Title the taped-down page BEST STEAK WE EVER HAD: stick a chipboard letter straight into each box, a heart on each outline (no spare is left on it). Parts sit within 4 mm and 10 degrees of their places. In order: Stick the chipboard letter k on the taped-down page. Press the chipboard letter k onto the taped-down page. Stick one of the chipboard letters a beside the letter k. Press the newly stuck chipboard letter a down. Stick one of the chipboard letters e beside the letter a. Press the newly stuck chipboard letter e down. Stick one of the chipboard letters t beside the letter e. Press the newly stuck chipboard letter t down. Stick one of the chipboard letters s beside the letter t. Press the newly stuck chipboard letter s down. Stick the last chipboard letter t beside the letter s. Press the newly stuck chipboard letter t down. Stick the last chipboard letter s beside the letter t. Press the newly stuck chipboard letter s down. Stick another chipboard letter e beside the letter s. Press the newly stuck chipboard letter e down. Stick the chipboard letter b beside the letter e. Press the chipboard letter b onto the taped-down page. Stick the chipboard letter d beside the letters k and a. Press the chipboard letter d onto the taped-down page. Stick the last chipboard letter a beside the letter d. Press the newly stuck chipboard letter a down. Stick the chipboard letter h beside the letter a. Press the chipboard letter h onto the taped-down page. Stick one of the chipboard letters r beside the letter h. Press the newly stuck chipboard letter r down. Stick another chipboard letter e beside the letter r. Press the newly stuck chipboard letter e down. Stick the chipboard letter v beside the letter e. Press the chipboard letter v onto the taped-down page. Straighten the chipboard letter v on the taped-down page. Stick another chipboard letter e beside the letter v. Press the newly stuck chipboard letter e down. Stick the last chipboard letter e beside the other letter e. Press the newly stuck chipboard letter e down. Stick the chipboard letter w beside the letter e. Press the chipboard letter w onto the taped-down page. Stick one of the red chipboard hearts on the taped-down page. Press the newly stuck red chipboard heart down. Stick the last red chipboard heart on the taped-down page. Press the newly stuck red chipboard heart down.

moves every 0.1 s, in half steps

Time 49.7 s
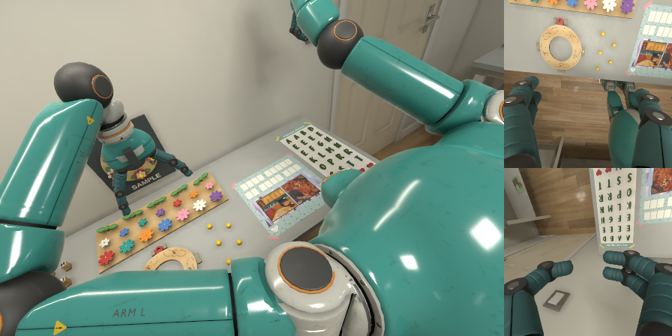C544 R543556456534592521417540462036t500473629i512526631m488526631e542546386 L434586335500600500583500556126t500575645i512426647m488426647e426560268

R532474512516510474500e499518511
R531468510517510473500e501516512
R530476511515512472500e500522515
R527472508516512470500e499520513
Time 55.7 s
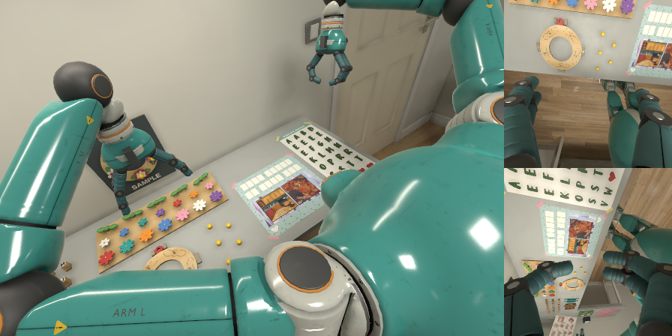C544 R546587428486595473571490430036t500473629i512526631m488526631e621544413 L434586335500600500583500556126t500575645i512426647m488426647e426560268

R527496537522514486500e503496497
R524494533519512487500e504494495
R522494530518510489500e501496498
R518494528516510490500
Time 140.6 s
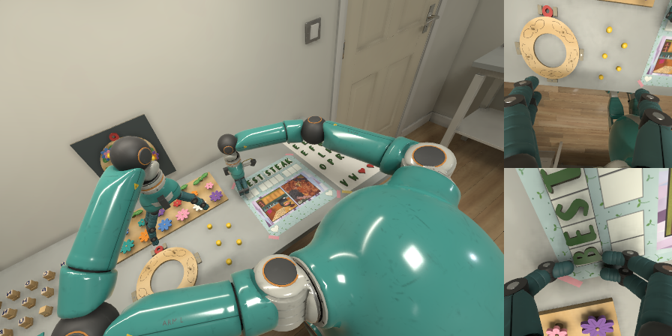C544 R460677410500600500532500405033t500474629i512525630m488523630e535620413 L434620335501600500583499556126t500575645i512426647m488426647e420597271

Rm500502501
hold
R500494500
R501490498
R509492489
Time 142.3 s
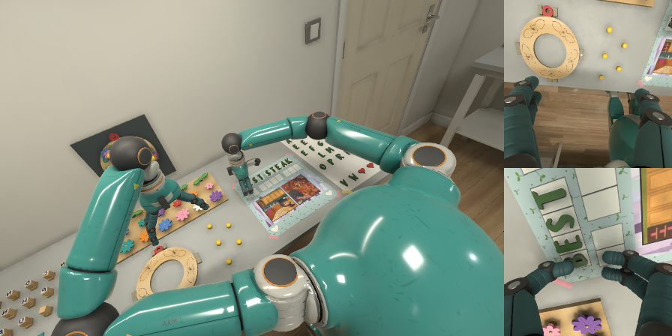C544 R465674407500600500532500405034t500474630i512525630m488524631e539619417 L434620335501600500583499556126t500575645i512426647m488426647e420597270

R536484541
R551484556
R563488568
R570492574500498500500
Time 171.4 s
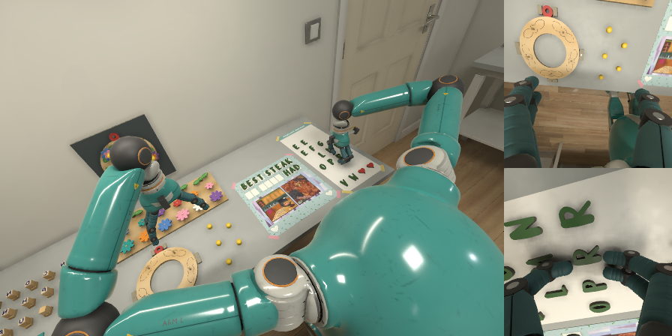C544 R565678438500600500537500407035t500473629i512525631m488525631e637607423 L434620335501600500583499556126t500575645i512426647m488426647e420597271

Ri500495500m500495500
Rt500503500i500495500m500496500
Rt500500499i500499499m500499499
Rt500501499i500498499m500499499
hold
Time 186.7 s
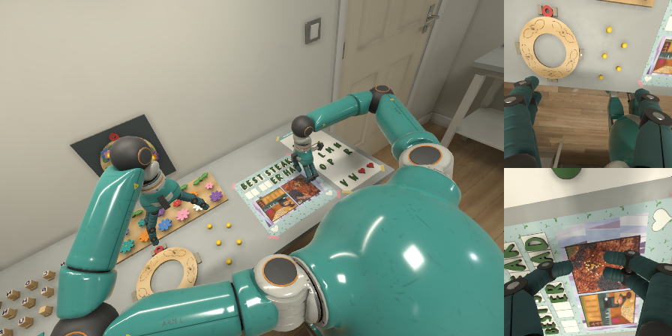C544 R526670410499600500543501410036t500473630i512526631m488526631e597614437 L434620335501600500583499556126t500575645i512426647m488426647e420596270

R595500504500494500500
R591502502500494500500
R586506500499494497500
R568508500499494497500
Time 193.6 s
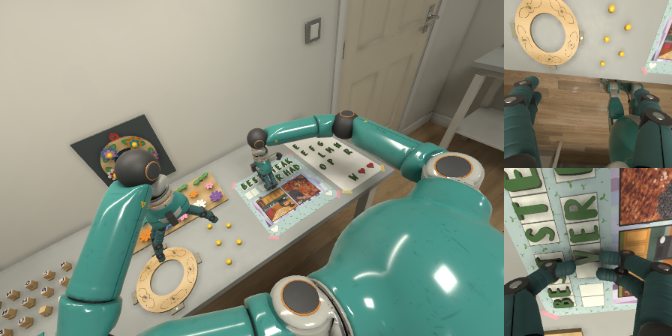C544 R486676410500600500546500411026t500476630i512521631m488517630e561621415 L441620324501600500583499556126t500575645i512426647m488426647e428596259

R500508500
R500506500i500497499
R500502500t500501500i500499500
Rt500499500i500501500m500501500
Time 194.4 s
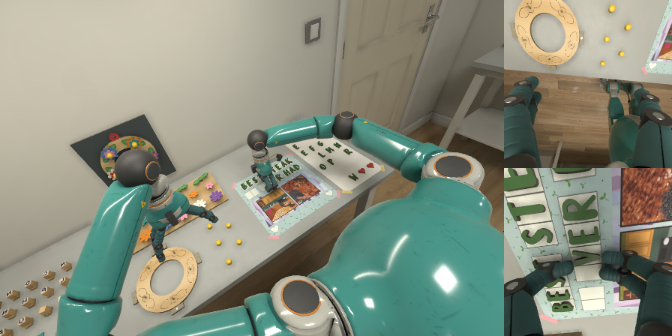C544 R486677410500600500545500411032t500474630i512524631m488522630e561621415 L441620324501600500583499556126t500575645i512426647m488426647e428596259

hold
R500498500
R500494500
R501490498
R509492491t500501500
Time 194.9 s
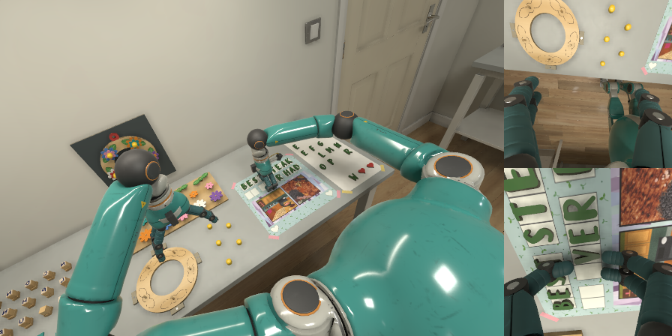C544 R486676410500600500545500411033t500473630i512524631m488523630e561621415 L441620324501600500583499556126t500575645i512426647m488426647e428596259

R518498484m500501501
R519502487
R513504491
R507510494
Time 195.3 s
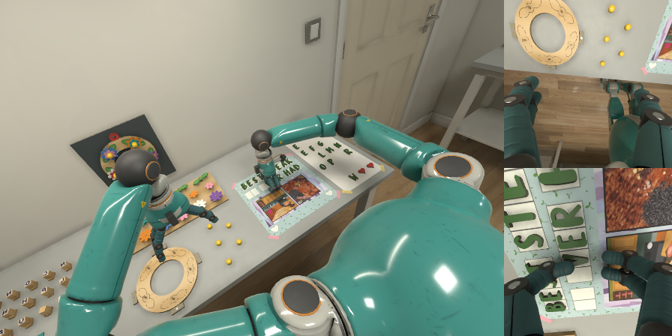C544 R490676407500600500545500411032t500474630i512524631m488524631e564621417 L441620324501600500583499556126t500575645i512426647m488426647e428596259

R503514499
R500510500
hold
R501508498
hold
R501506498
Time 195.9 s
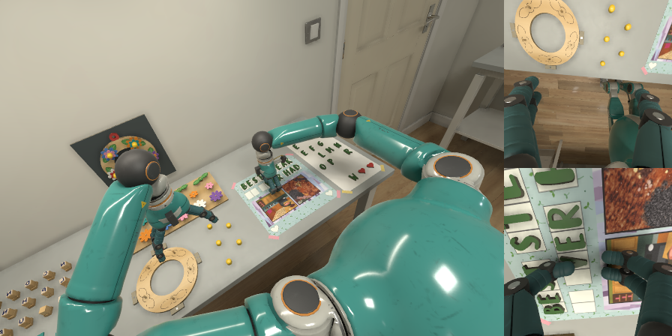C544 R490677407499600500545501411032t500475628i512524631m488524631e564622417 L441620324501600500583499556126t500575645i512426647m488426647e428596259

R501494498t500499502
R497482501
R485476513t500500501
R475480521
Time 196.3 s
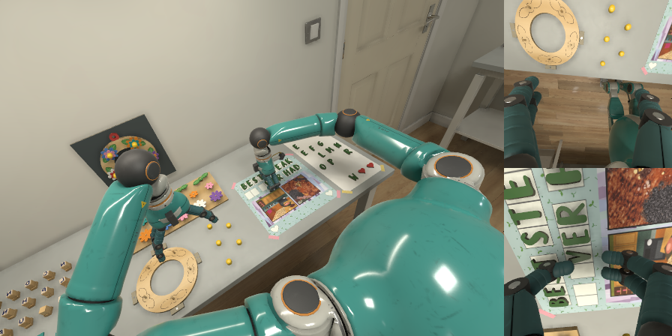C544 R488673408500600500545500411033t500474630i512524631m488524631e563620417 L441620324501600500583499556126t500575645i512426647m488426647e428596259

R480490515
Rt500500499
R500498500
hold
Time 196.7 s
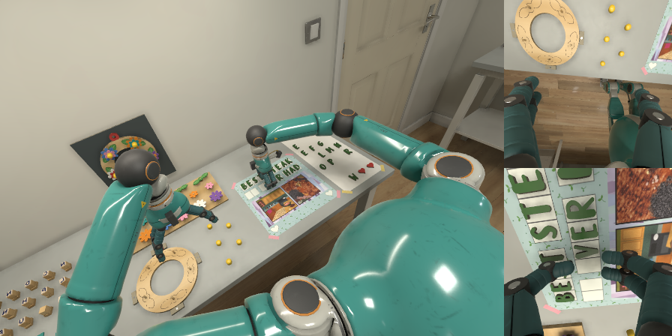C544 R486673410500600500545500411032t500474629i512524631m488524631e561619415 L441620324501600500583499556126t500575645i512426647m488426647e428596259

hold
hold
R494486499t500499500i500502499m500502499
R490468498m500502499
R483452494t500499500i500501500m500502500
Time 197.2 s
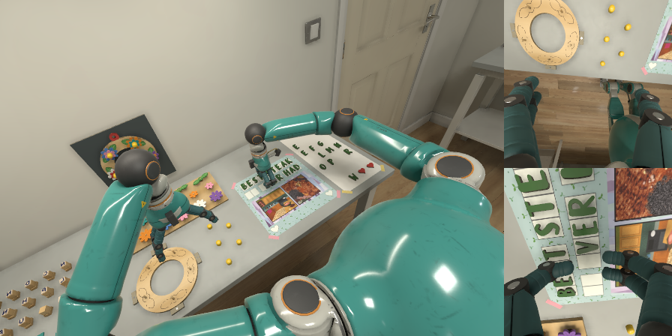C544 R485669409500600500545500411034t500474629i512526630m488525630e560617415 L441620324501600500583499556126t500575645i512426647m488426647e428596259

R481446494
R483450494
R488464497
R495482498
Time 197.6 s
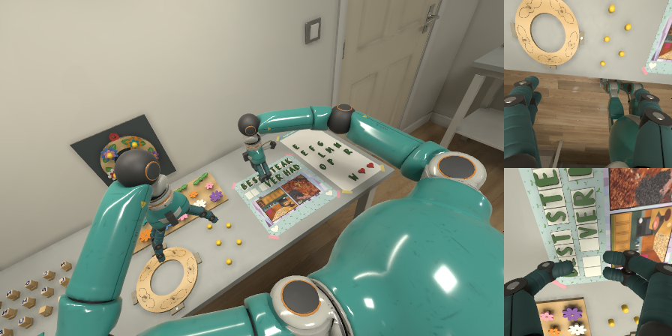C544 R482659408500600500545500411035t500473629i512526631m488526631e556612412 L441620324501600500583499556126t500575645i512426647m488426647e428596259

R498494499
hold
hold
R505516502500498500500
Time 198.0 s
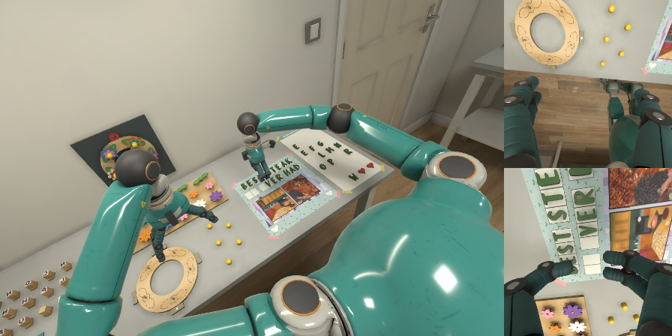C544 R482659408500600500546500411035t500473629i512526631m488526631e556611412 L441620324501600500583499556126t500575645i512426647m488426647e428596259

R512532503500496500500
R517548506500494500500
R519554506500494500500
R517550506500496500500
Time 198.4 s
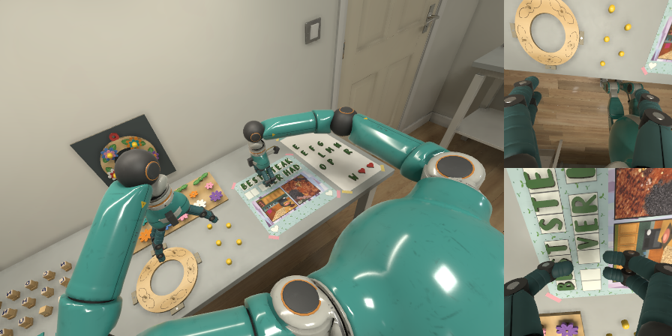C544 R485669409500600500549500413035t500473629i512526631m488526631e559616414 L441620324501600500583499556126t500575645i512426647m488426647e428596259

R514538504500496500500
R508520502
R502506501500498500500
hold
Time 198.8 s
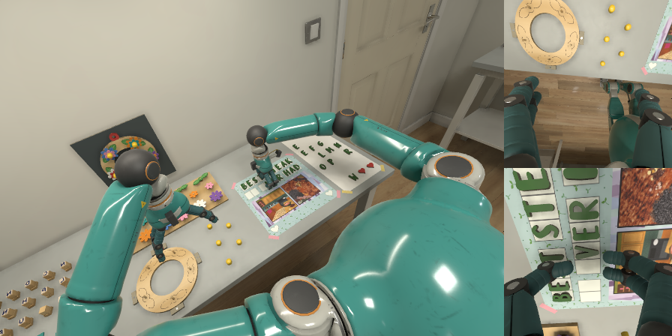C544 R486673410500600500551500414035t500473629i512526631m488526631e561619416 L441620324501600500583499556126t500575645i512426647m488426647e428596259

hold
R500508500
R500518500
R501520498
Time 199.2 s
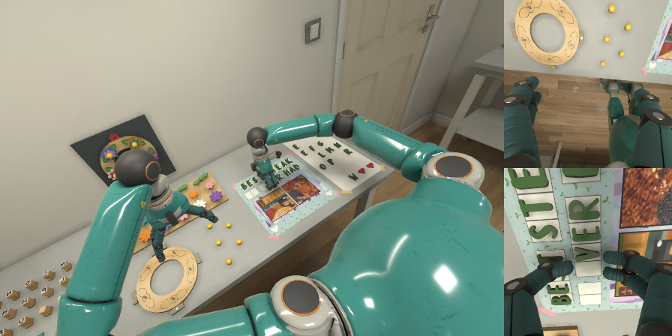C544 R486675410500600500551500414035t500473629i512526631m488526631e561620415 L441620324501600500583499556126t500575645i512426647m488426647e428596259

R500516500
R500510500
R500508500
hold
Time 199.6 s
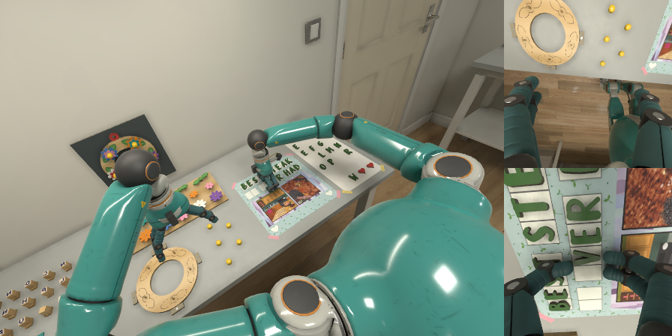C544 R486677410500600500551500414035t500473629i512526631m488526631e561621415 L441620324501600500583499556126t500575645i512426647m488426647e428596259

hold
Rt500505500i500496500m500496500
Ri500495500m500495500
Rt500505500i500495500m500495500
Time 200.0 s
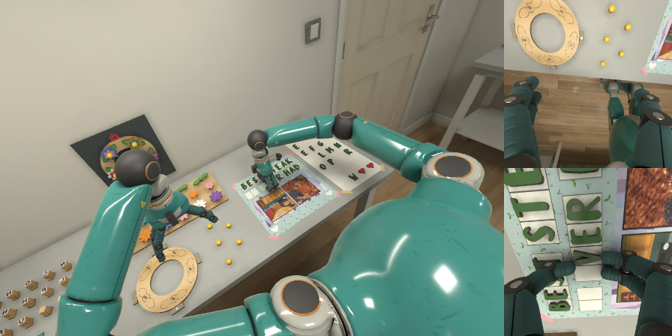C544 R486677410500600500551500414029t500476630i512522631m488522631e561621415 L441620324501600500583499556126t500575645i512426647m488426647e428596259

Rt500499500i500495500m500495500
Rt500499499i500499499m500500499
Rt500501498i500498498m500500499
Ri500499499
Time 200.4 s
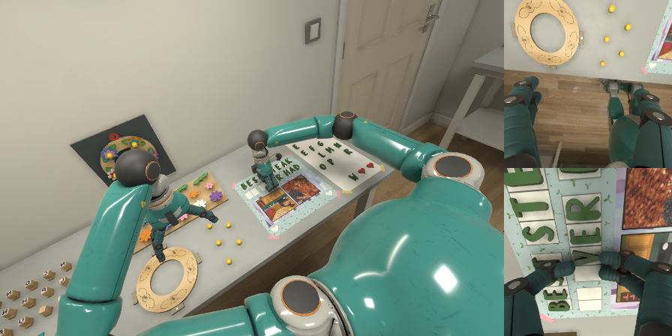C544 R486677410500600500551500414028t500476629i512521630m488521630e561621415 L441620324501600500583499556126t500575645i512426647m488426647e428596259

Rt500504499i500498499m500498500
R500496500t500503500
R500494500i500497499
R500490500i500496499
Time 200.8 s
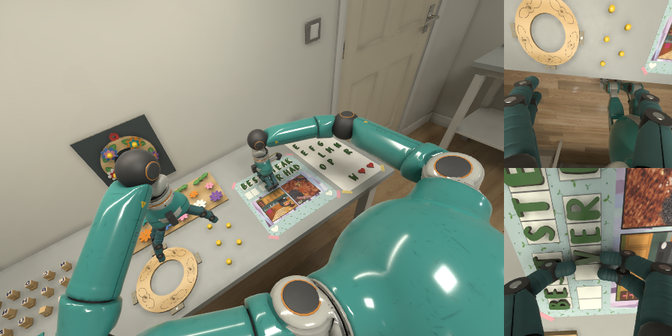C544 R486676410500600500551500414026t500477629i512522631m488519630e561621415 L441620324501600500583499556126t500575645i512426647m488426647e428596259

R500486500500502500500t500503499m500499500
R500484500500504500500
hold
hold
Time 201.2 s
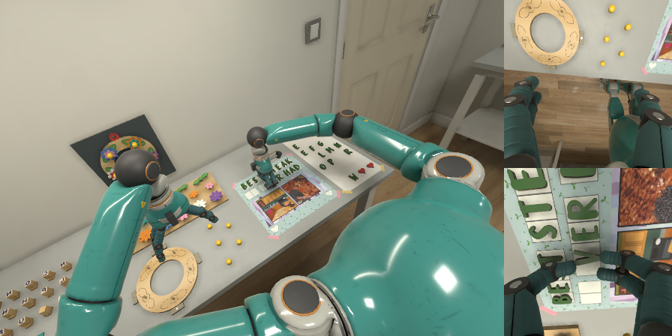C544 R486674410500600500549500413026t500477629i512522631m488518630e561620416 L441620324501600500583499556126t500575645i512426647m488426647e428596259

hold
R499506502500502500500
R499512502
R499514502500502500500
R498512499
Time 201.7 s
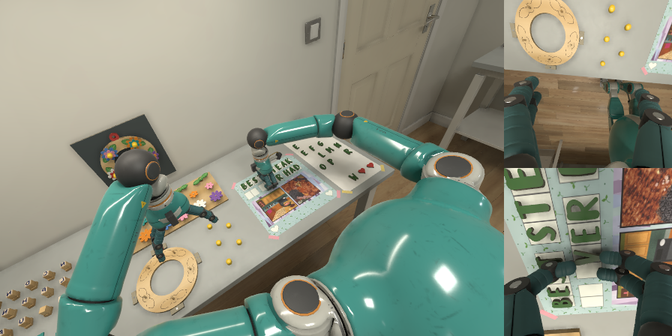C544 R486676410500600500548500412026t500477629i512522631m488518630e561621415 L441620324501600500583499556126t500575645i512426647m488426647e428596259

R498508499
R500506500
R500502500t500501500i500499500
Rt500499500i500501500m500501500
Rt500497500i500502500m500502500
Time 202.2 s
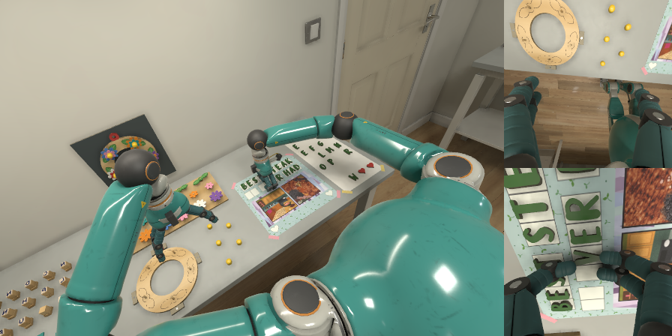C544 R486677410500600500548500412026t500477630i512522631m488518630e561621415 L441620324501600500583499556126t500575645i512426647m488426647e428596259

Ri500503500m500503500
Ri500502500m500505501
hold
Rt500501500
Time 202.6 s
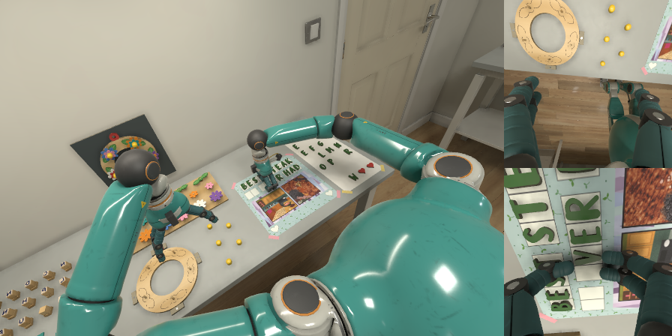C544 R486677410500600500548500412032t500474630i512524631m488523630e561621415 L441620324501600500583499556126t500575645i512426647m488426647e428596259

R500498500
R500494500m500501500
R503490499
R510494492
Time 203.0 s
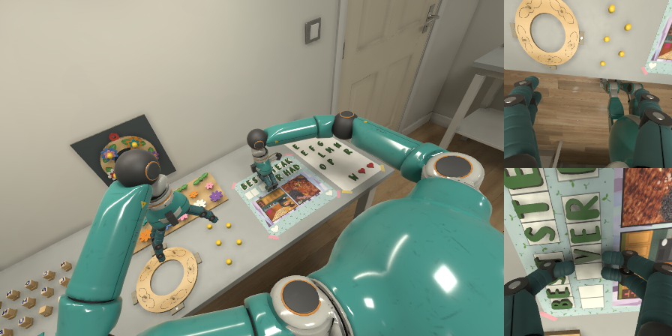C544 R486676410500600500548500412032t500475630i512525631m488524631e561621415 L441620324501600500583499556126t500575645i512426647m488426647e428596259

R520498485
R520502485
R514502489
R507508494
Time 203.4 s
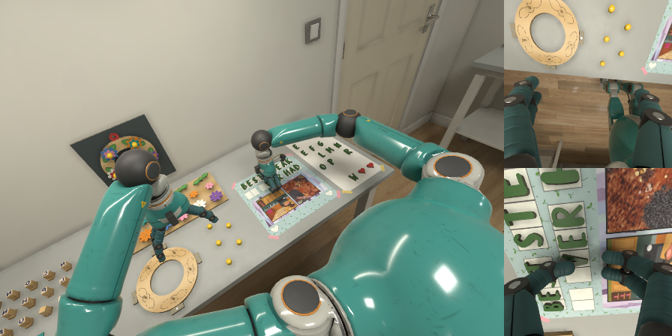C544 R490676407500600500548500412032t500475630i512525631m488524631e564621417 L441620324501600500583499556126t500575645i512426647m488426647e428596259

R501514498
R500512500
Rt500499501
hold
hold
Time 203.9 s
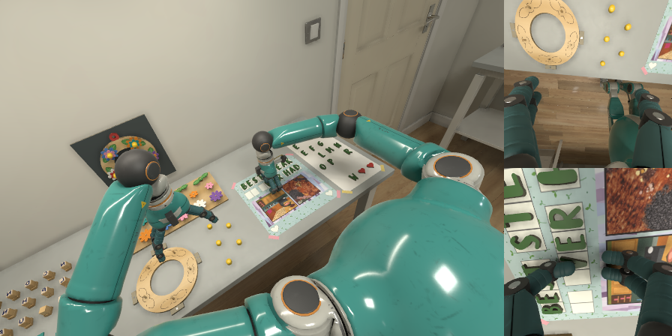C544 R490677407499600501548501412031t500476628i512525631m488524631e565622417 L441620324501600500583499556126t500575645i512426647m488426647e428596259

R501494498t500498502
R497482501
R483476512
R473480521t500500499
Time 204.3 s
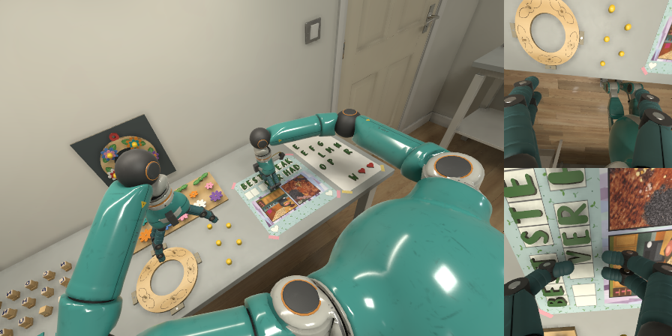C544 R488673408500600500548500412033t500474630i512525631m488524631e563620417 L441620324501600500583499556126t500575645i512426647m488426647e428596259

R479488517t500501499
hold
hold
hold
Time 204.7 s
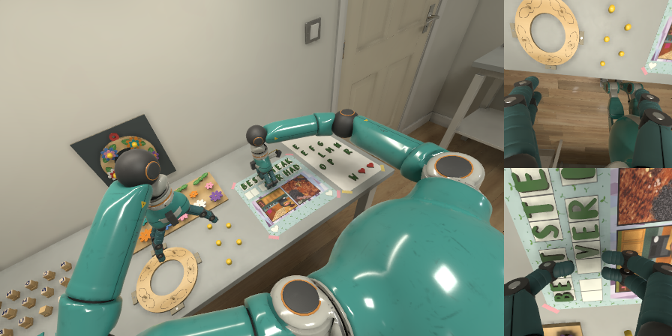C544 R486673410500600500548500412032t500475629i512525631m488524631e561619415 L441620324501600500583499556126t500575645i512426647m488426647e428596259

R495484498t500498500i500501499m500502500
R489468495
R484452493
R483446494i500501500
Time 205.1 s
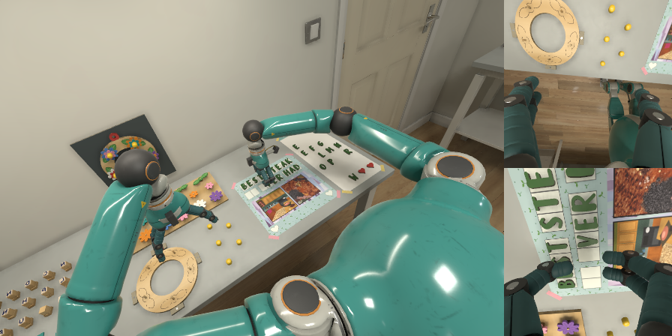C544 R484665409500600500548500412035t500473629i512525630m488526631e559616414 L441620324501600500583499556126t500575645i512426647m488426647e428596259

R483450494
R489464495
R495482498
hold
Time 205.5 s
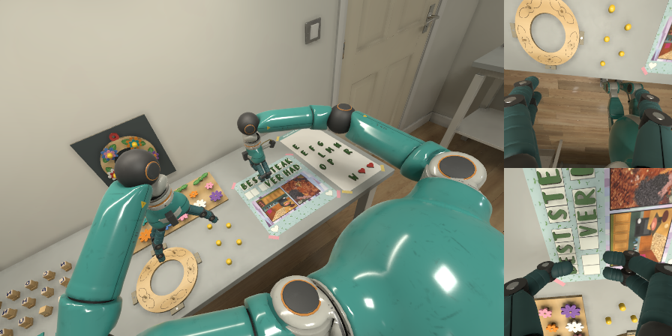C544 R482658408500600500548500412036t500473629i512526630m488526631e556611412 L441620324501600500583499556126t500575645i512426647m488426647e428596259

hold
R504516502
R510532502
R517548506
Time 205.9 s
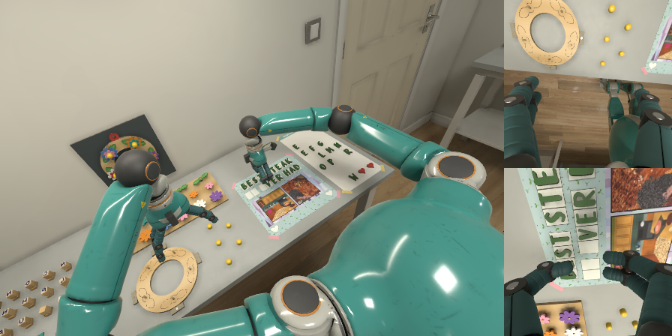C544 R483663408500600500548500412036t500473629i512526630m488526631e557613413 L441620324501600500583499556126t500575645i512426647m488426647e428596259

R520554509
R516550507
R512538503
R506520501
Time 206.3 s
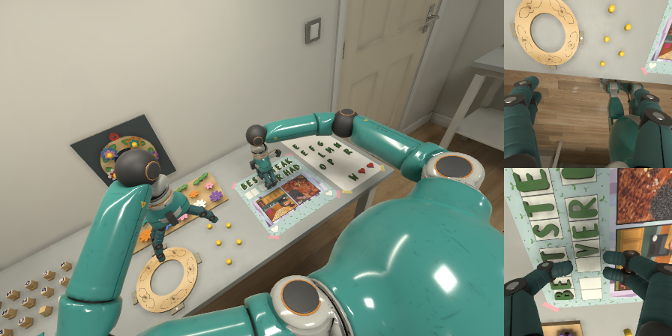C544 R486673410500600500548500412036t500473629i512526630m488526631e561619415 L441620324501600500583499556126t500575645i512426647m488426647e428596259

hold
hold
R501508503500498500500
R501518503
R502520501
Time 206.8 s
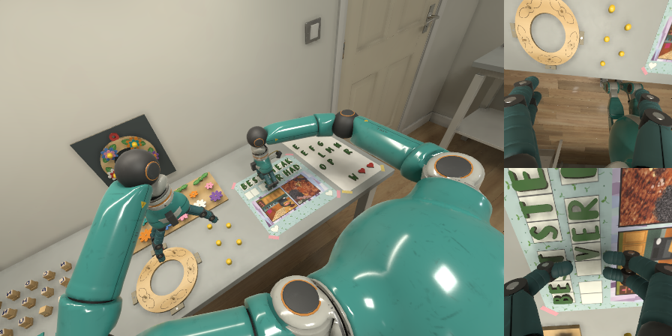C544 R486674410500600500549500413036t500473629i512526630m488526631e561620416 L441620324501600500583499556126t500575645i512426647m488426647e428596259

R500516500
R500510500
R500508500
hold
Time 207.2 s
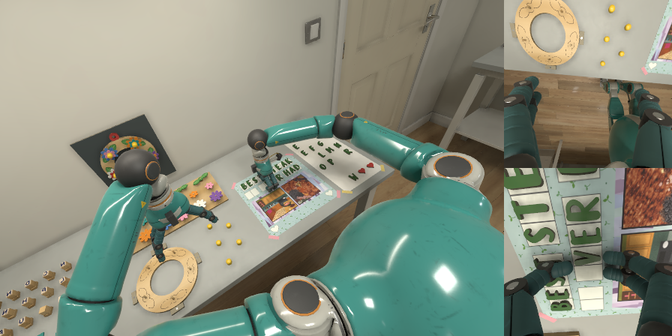C544 R486677410500600500549500413036t500473629i512526630m488526631e561622416 L441620324501600500583499556126t500575645i512426647m488426647e428596259

hold
Rt500505500i500496500m500496500
Ri500495500m500495500
Rm500495500
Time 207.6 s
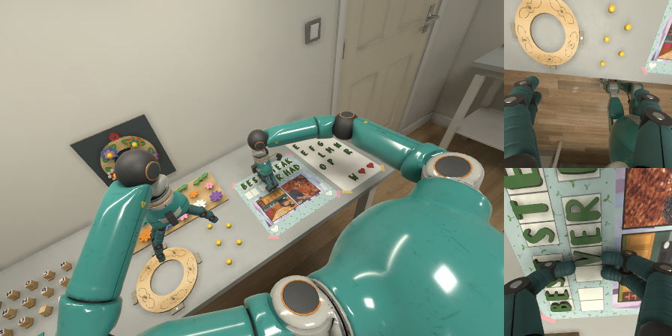C544 R486677410500600500549500413029t500476629i512522630m488522631e561622416 L441620324501600500583499556126t500575645i512426647m488426647e428596259

Rt500498500i500495500m500495500
Rt500499500i500499500m500500499
Rt500501499i500499499m500499499
Rm500500499
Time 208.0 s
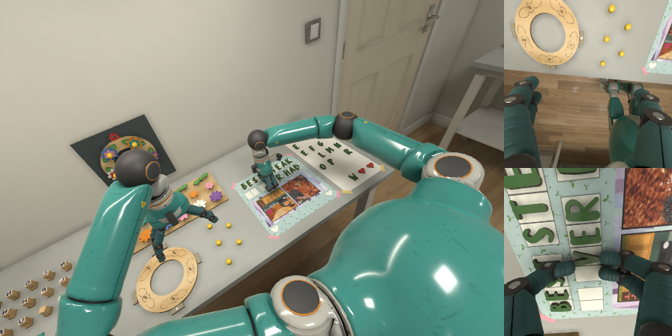C544 R486677410500600500549500413028t500476629i512521630m488520630e561622416 L441620324501600500583499556126t500575645i512426647m488426647e428596259

Rt500503499i500498499m500498500
R500496500
R500492500i500497500
R500490500i500496499m500499500
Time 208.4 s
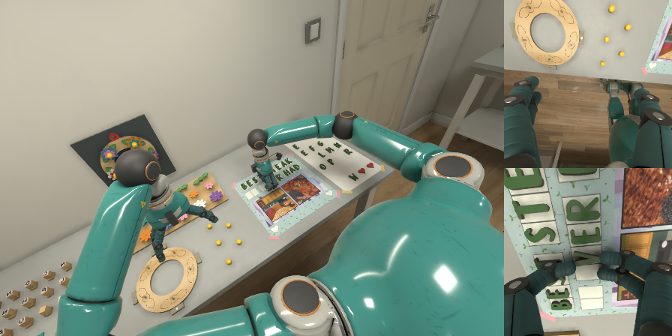C544 R486676410500600500549500413026t500477629i512522631m488519630e561621416 L441620324501600500583499556126t500575645i512426647m488426647e428596259

R500488500t500503500m500499500
R500486500
R500490500t500503499i500495498m500499500
hold
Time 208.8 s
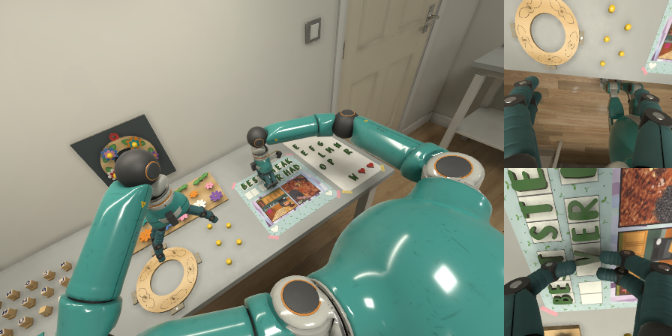C544 R486674410500600500549500413025t500477630i512522631m488517630e561620416 L441620324501600500583499556126t500575645i512426647m488426647e428596259

hold
R500506500500498500500
R500512500
R500514500
R500512500
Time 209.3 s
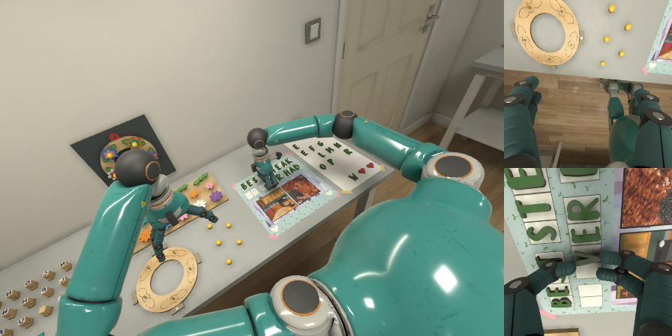C544 R486676410500600500549500413025t500477630i512522631m488517630e561621416 L441620324501600500583499556126t500575645i512426647m488426647e428596259

R500508500
R500506500i500496499
R500502500t500501500i500499500
Rt500499500i500501500m500501500
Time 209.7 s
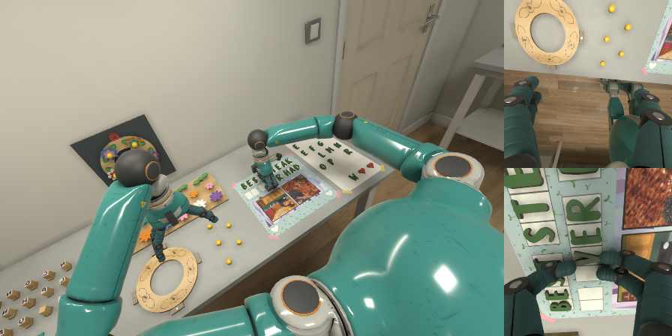C544 R486677410500600500549500413025t500477630i512522631m488517630e561622416 L441620324501600500583499556126t500575645i512426647m488426647e428596259

Rt500497500i500502500m500503500
Rt500496500i500504500m500504500
Rt500498500i500502500m500505501
hold
